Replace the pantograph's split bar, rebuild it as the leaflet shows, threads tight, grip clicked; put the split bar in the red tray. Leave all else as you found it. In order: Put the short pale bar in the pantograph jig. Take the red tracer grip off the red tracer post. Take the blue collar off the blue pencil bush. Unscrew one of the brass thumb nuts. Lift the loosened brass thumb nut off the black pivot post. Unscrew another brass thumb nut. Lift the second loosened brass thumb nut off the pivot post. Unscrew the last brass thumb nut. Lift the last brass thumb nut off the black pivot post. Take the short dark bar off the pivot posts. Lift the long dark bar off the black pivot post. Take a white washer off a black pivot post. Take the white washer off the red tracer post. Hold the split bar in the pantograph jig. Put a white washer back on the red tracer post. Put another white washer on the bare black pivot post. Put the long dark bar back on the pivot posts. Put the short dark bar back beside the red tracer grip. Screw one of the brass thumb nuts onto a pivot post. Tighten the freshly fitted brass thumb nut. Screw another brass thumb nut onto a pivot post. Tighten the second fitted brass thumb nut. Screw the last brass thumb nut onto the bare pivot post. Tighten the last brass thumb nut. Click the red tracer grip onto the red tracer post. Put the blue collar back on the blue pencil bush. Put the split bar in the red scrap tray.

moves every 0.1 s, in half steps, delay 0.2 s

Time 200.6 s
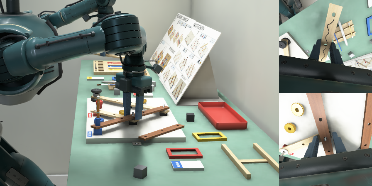C513 R495598589499600500571501429038e488527517 L467572704499600501556500583024e404547731

R515456487
R531450471
R549468453
R566488441
R570500437
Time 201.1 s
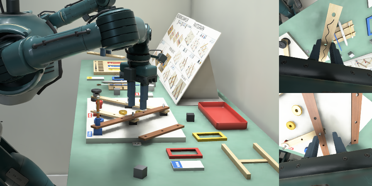C513 R500589585500600500571501429038e486524513 L467572705499600501556500583024e404547731

R563502441
R546502455500502500500
R531500471
R517500486
R505500496
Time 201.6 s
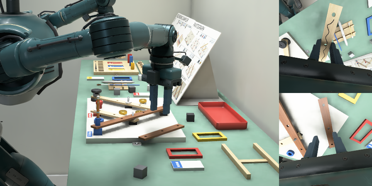C513 R516588570499600501570501429038e483527504 L467572704499600501556500583024e404547731

hold
hold
R500516500e500498503
R500534500
R498552501
R498562501
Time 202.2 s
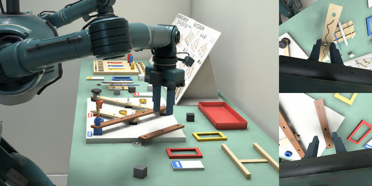C513 R517589569499600501570501429038e483527503 L467572704499600501556500583024e404547731

R498552501
R498534501
R500516500
hold
hold
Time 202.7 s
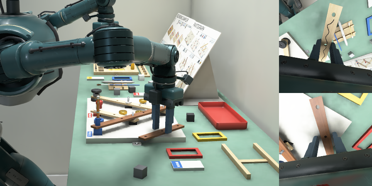C513 R517602569499600501570501429038e484533504 L467572704499600501556500583024e404547731

R500500500
R500500500500498500482
hold
hold
hold
R500498500
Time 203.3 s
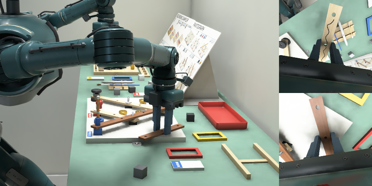C513 R517603569499600501571501429025e484533504 L467572704499600501556500583024e404547731

R500482500500500500494
R500460503
R493436511
R481424524
R460446552
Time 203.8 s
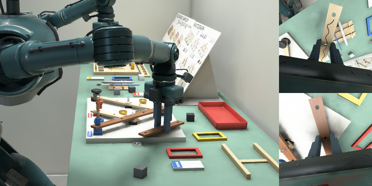C513 R517599570499600501571501429025e484532503 L467572704499600501556500583024e404547731

R444478576e516472552
R438498590
R435502590500502500500
R435502590
R433500591
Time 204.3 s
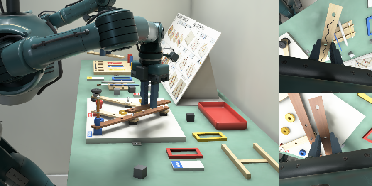C513 R505588585499600500571500429025e486524514 L467572705499600501556500583024e404547731

R435498590
R435500590
R438500587e497486589
R443504581
R462516551
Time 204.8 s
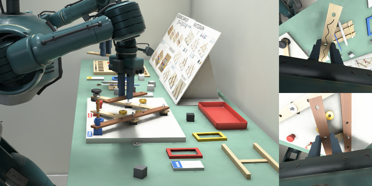C513 R488588609500600500570500429025e490521536 L467572704499600501556500583024e404547731

R484528521
R498522504
hold
hold
hold
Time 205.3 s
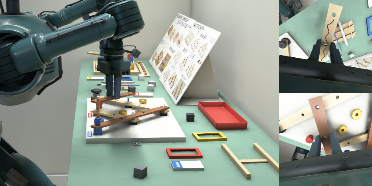C513 R479592621499600500570501429025e489521549 L467572704499600501556500583024e404547731

R500502500
R497506500
R497510500
R500512500
R500512500
R500512500
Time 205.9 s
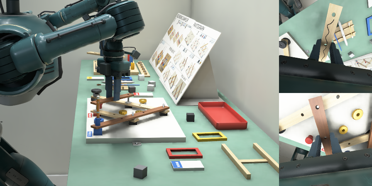C513 R479594621499600500570501429025e489522549 L467572704499600501556500583024e404547731

R499510498502498499500
R500510500
R500510500500500500500
R500512500
R500508500
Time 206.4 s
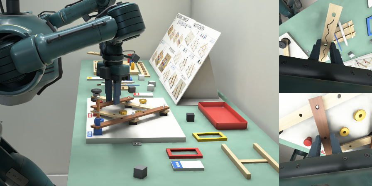C513 R479597621500600501571501429025e490523549 L467572704499600501556500583024e404547731

hold
R500502500
hold
hold
R500502500500500500512
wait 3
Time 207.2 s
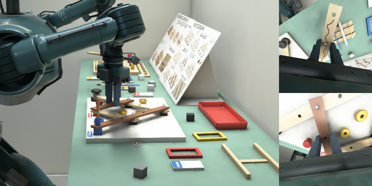C513 R479598621500600500571501429027e490524550 L467572704499600501556500583024e404547731

R500490500
R500470500
R509456508500484500500
R525452523500452500500
R535464538500424500500
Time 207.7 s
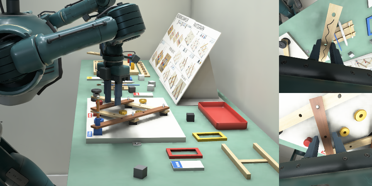C513 R479596621500600500571500429037e490523549 L467572704499600501556500583024e404547731

R540484544500408500500
R542496546500398500500
R542500543500396500500
R541500542502398499500
R538500541502396499500
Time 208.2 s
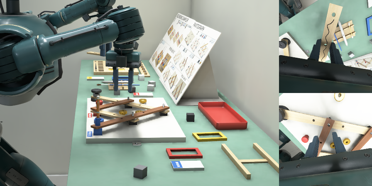C513 R488588631499600500600501492037e490527556 L467572704499600501556500583024e404547731

R539500543500398500500
R542500546500398500500
R541502542502412499500
R531500534502438499500
R522500523500464500500
